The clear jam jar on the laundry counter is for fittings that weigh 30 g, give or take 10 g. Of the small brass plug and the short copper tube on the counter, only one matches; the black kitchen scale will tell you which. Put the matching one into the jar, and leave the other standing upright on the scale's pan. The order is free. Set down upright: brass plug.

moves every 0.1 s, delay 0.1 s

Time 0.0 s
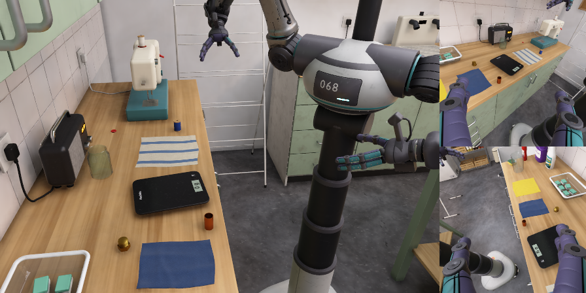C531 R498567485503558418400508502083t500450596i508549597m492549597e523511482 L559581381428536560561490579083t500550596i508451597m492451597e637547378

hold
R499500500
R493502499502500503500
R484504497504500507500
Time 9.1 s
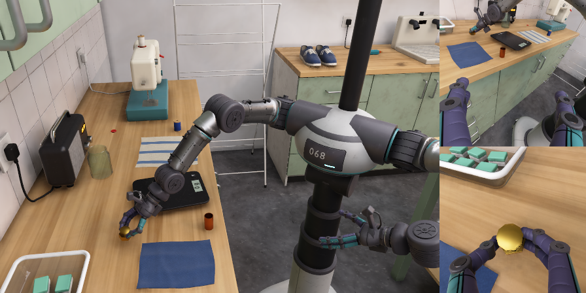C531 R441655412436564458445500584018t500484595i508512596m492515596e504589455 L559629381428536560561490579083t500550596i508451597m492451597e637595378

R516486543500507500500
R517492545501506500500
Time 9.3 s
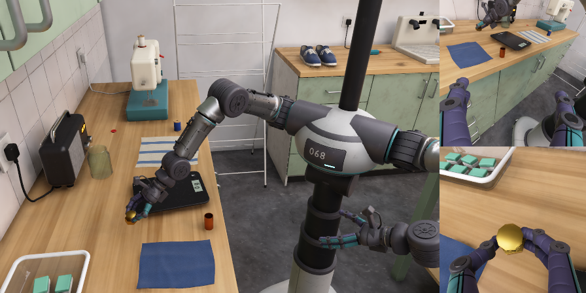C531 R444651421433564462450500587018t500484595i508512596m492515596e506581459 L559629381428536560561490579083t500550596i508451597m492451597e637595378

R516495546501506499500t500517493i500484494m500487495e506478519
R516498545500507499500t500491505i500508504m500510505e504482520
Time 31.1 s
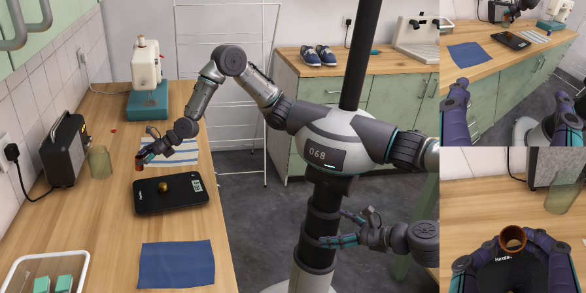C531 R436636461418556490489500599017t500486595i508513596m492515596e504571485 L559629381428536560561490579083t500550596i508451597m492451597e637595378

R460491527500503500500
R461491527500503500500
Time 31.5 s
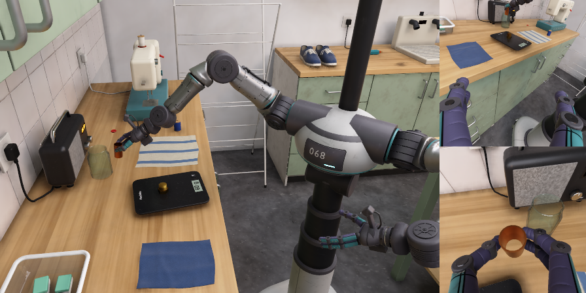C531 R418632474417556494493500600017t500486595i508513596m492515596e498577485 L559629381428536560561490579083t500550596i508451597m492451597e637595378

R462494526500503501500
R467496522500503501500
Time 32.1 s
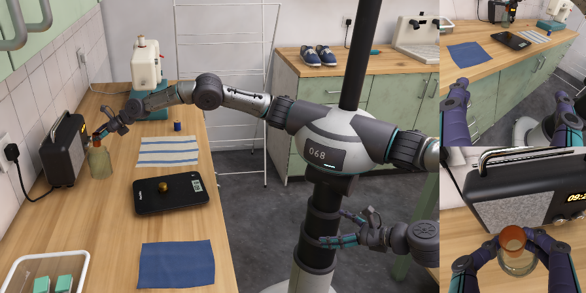C531 R401632485417556498497500600017t500486595i508513596m492515596e490594482 L559629381428536560561490579083t500550596i508451597m492451597e637595378

hold
hold
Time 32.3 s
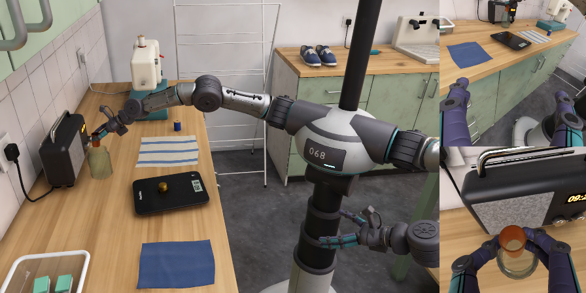C531 R401632485417556498497500600017t500486595i508513596m492515596e490594482 L559629381428536560561490579083t500550596i508451597m492451597e637595378

R500510500
R499519500
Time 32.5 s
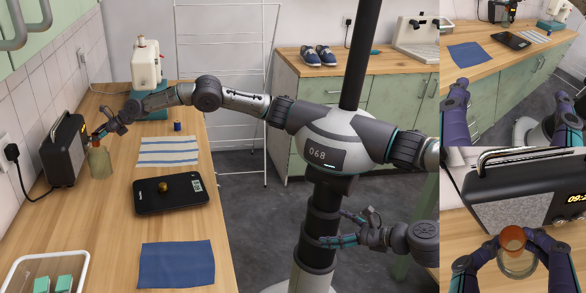C531 R401634485417556498497500600017t500486595i508513596m492515596e490595482 L559629381428536560561490579083t500550596i508451597m492451597e637595378

R498520500
R498517499
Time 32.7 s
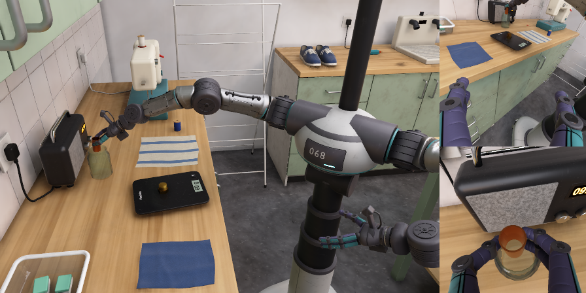C531 R400639485417556498497500600017t500486595i508513596m492515596e489598483 L559629381428536560561490579083t500550596i508451597m492451597e637595378

R500510500
hold
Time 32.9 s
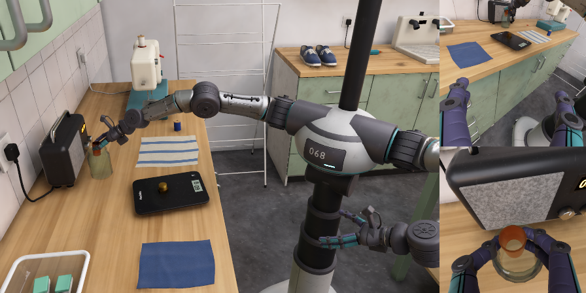C531 R400641485417556498498500600017t500486595i508513596m492515596e488600483 L559629381428536560561490579083t500550596i508451597m492451597e637595378

hold
hold
Rt500508497i500494498m500493498
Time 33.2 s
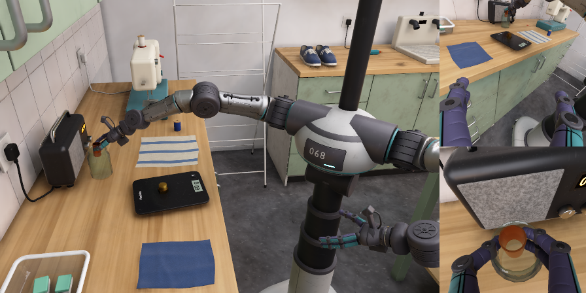C531 R400641485417556498497500600017t500486595i508513596m492515596e488600483 L559629381428536560561490579083t500550596i508451597m492451597e637595378

R500499499500499500500t500501500i500499500m500499500
Rt500499500i500501500m500501500
R500496500
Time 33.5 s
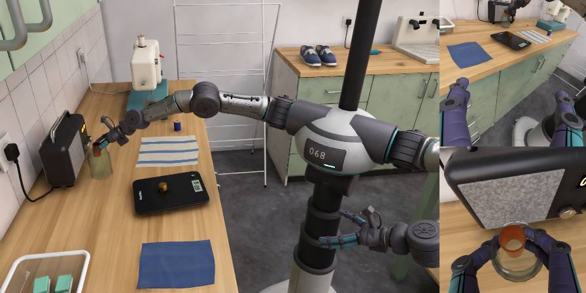C531 R400641485417556497497500600019t500484595i508514596m492515596e488600483 L559629381428536560561490579083t500550596i508451597m492451597e637595378

R503488501t500500499i500501500m500501500
R507479501t500499500i500501500m500501500
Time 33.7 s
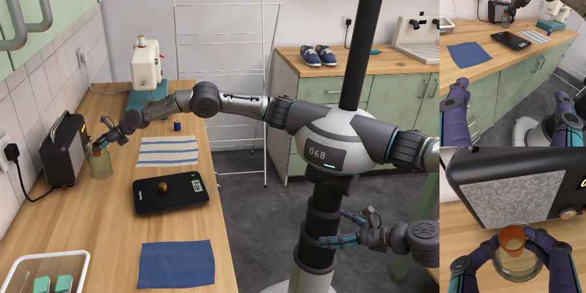C531 R400640485417556497497500600021t500484595i508515597m492516596e489598483 L559629381428536560561490579083t500550596i508451597m492451597e637595378

R514474501t500495500i500505500m500505500
R519473501t500491501i500509500m500508500
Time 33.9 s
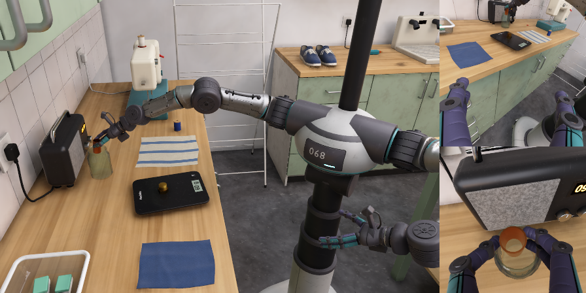C531 R402635485417556497497500600022t500483595i508516597m492517596e491590484 L559629381428536560561490579083t500550596i508451597m492451597e637595378

R522475501t500488501i500512500m500511500
R523478501t500487500i500513500m500512500
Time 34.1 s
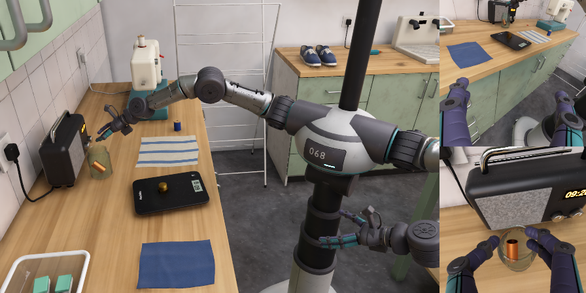C531 R407629485417556497497500600032t500478596i508521597m492522596e495582485 L559629381428536560561490579083t500550596i508451597m492451597e637595378

R520483501t500487500i500513500m500513500
R516488500t500488500i500513500m500513500
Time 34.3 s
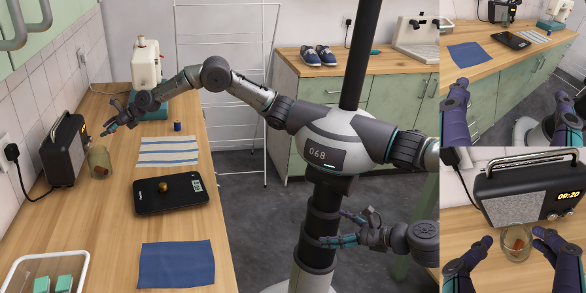C531 R412624485417556497497500600047t500470596i508529597m492529597e499577486 L559629381428536560561490579083t500550596i508451597m492451597e637595378

R509493500t500488500i500512500m500513500
Rt500488500i500512500m500512500
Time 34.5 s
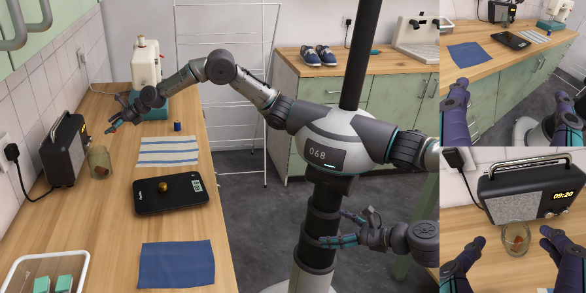C531 R415622485417556497497500600062t500463596i508536597m492537597e501574487 L559629381428536560561490579083t500550596i508451597m492451597e637595378

Rt500490500i500511500m500511500
R500500500t500493500
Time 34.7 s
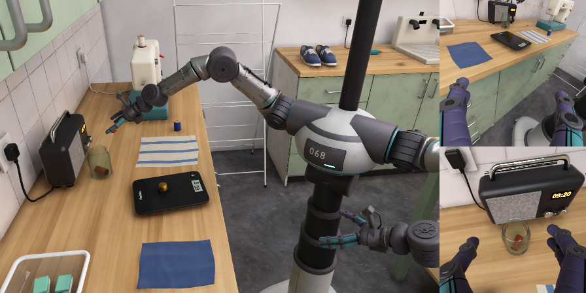C531 R415622485417556497497500600078t500455596i508544597m492544597e501574487 L559629381428536560561490579083t500550596i508451597m492451597e637595378

hold
hold
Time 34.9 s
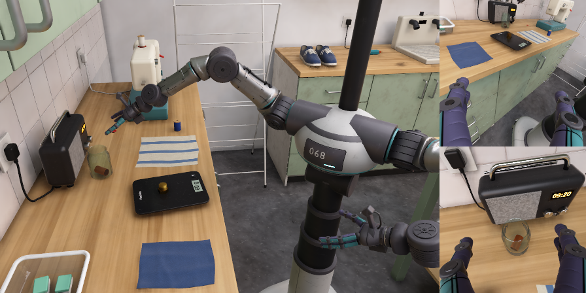C531 R415622485417556497497500600083t500451596i508549597m492549597e501574487 L559629381428536560561490579083t500550596i508451597m492451597e637595378

hold
hold
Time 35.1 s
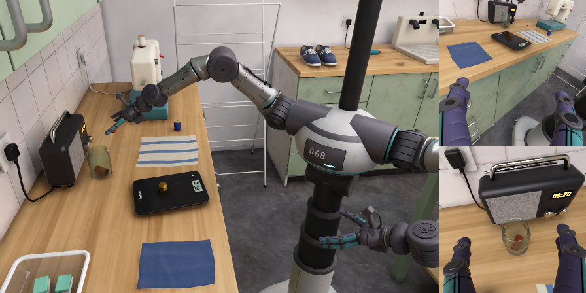C531 R415622485417556497497500600083t500450596i508549597m492550597e501574487 L559629381428536560561490579083t500550596i508451597m492451597e637595378

hold
hold
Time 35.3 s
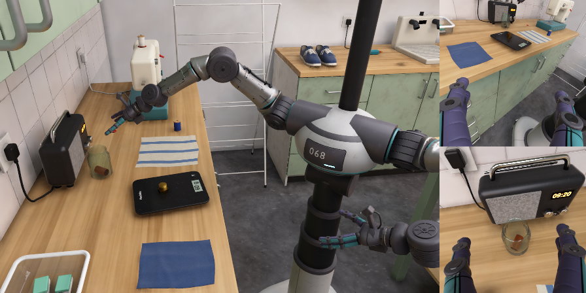C531 R415622485417556497497500600083t500450596i508549597m492550597e501574487 L559629381428536560561490579083t500550596i508451597m492451597e637595378

hold
hold
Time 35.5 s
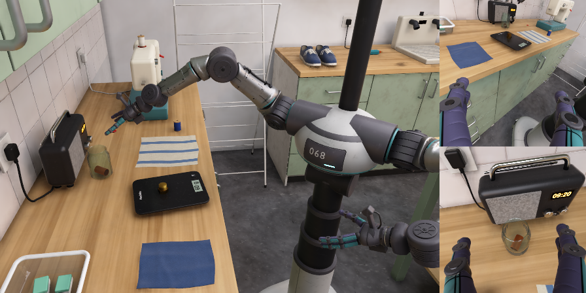C531 R415622485417556497497500600083t500450596i508549597m492550597e501574487 L559629381428536560561490579083t500550596i508451597m492451597e637595378

hold
hold
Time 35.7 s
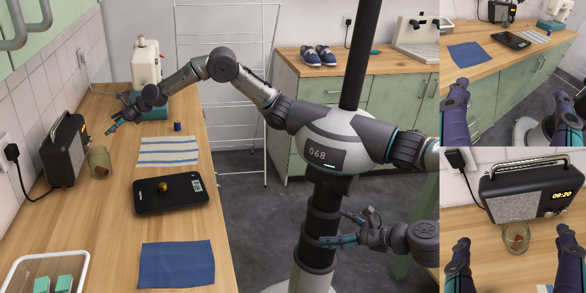C531 R415622485417556497497500600083t500450596i508549597m492550597e501574487 L559629381428536560561490579083t500550596i508451597m492451597e637595378

done
